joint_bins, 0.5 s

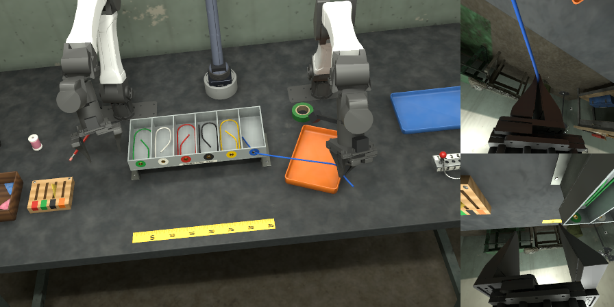R joints -8 -23 126 44 77 -20, 325 -312 120, 54 15 -83, -27 96 0, 75. L joints 3 25 63 64 90 21, 510 262 178, 47 -2 -88, -26 95 -16, 1. Camera 1309 38 1225, -65 -2 -76, 7 99 -8

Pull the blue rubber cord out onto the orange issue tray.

128 128 128 128 128 128 255 105 116 95 171 127 68 0
